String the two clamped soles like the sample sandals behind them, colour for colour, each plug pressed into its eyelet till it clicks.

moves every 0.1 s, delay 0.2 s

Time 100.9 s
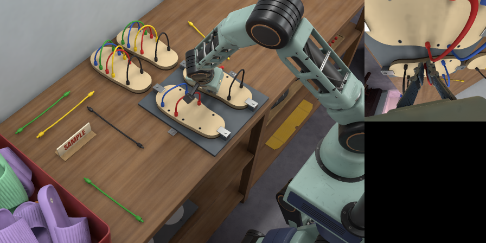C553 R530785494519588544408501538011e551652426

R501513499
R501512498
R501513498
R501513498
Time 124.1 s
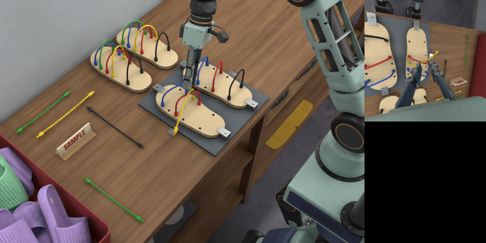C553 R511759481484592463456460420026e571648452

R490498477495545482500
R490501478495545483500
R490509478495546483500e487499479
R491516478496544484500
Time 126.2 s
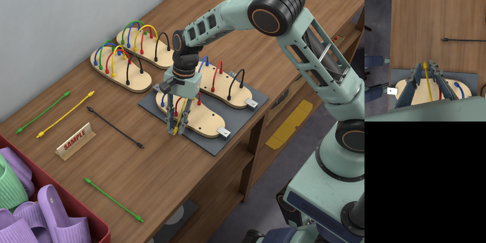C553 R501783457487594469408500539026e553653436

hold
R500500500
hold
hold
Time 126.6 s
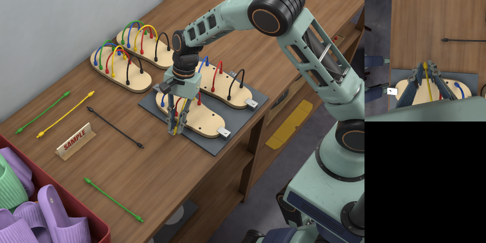C553 R501783456487594469408500539012e553653436

hold
hold
hold
R504495506502499500500
R507490512507497499500
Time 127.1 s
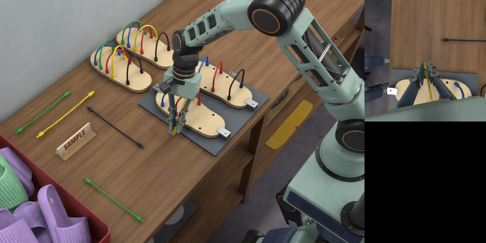C553 R501783456487594469408500539011e553653436

R508492511519493497500
R506496508531490494500
R504498504538488491500e494493434
R502499504538487489500e489504432
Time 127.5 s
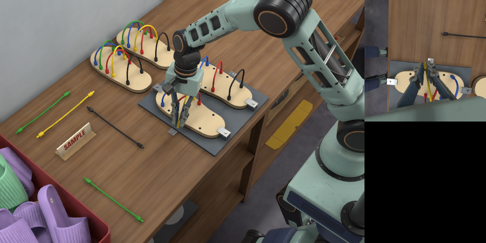C553 R504780460491599487405496532011e555650430

R500500505534488489500e484516431
R501500506529490490500
R502502507518494495500
R504505508508497498500
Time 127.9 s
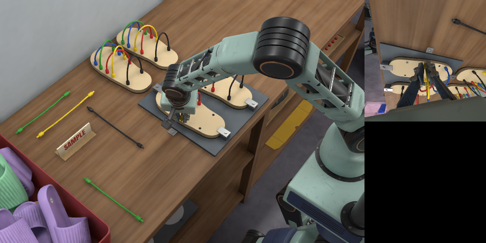C553 R505781462504593536401499513011e551650403

hold
hold
R500500500
hold
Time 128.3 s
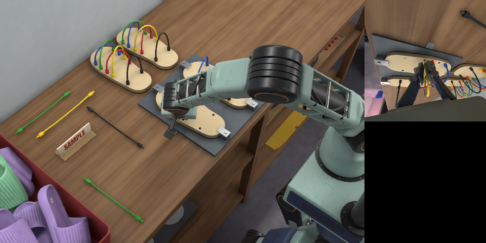C553 R506782465505588547400501509011e548656392

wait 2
R500501500
R500503500
R500504499
R500504499
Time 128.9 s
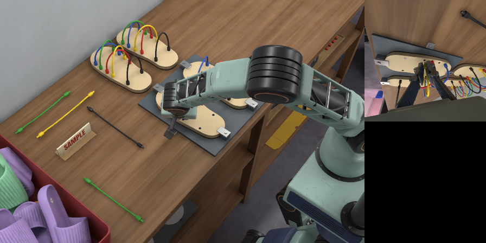C553 R506782465505588547400501509011e548656392

R500505500
R500505500
R500505500
R500505500
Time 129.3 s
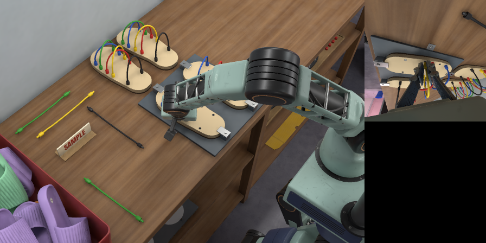C553 R506784464505588547400501509011e547657392

R501506500
R501508499
R501508499
R501510499
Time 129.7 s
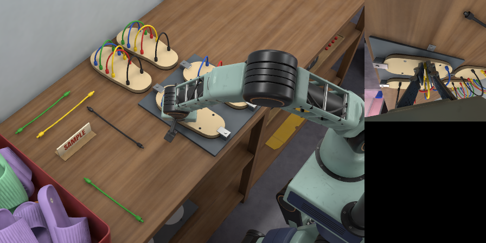C553 R507786464505588547400501509011e546658391

R501511499
R502513499
R499501500500500500500
R500501500499500500500
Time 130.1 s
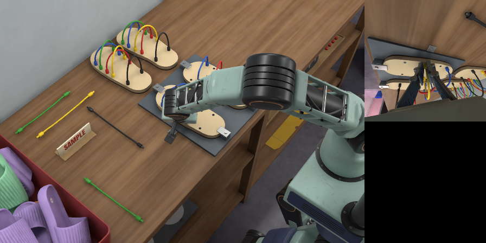C553 R507787464505588548400501509011e545659391

hold
hold
hold
hold
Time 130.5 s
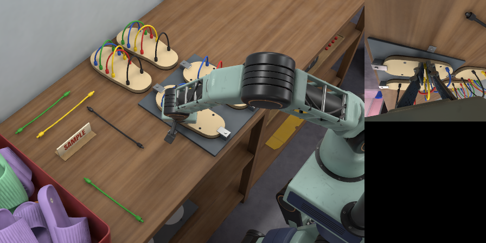C553 R507787464505588547400501509011e545659391

R500501500500500500510
R500501499499500499505
hold
hold
hold
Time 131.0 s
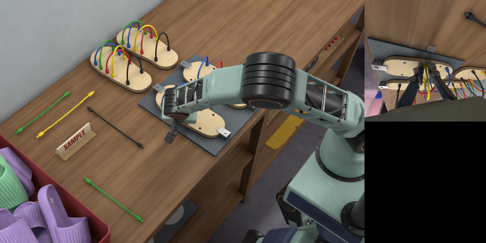C553 R506787464505588547400501509016e545659391

hold
R496491488
R490483476500496499510
R479483467501482495500
R473490466501469491500
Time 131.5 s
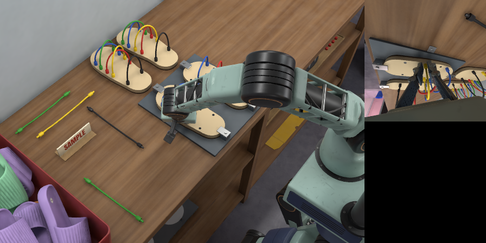C553 R506786463506588546400502509016e546658391

R473496471502461488500
R477498478504456486500
R480499481506455486500
R481499481508455486500
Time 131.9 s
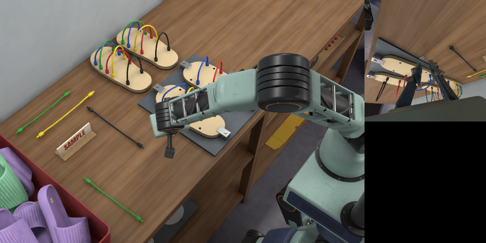C553 R496780449496587549406513469026e551655386

R482498483510456485500
R482498483512457485500
R483497483513458485500
R483497482515458484500
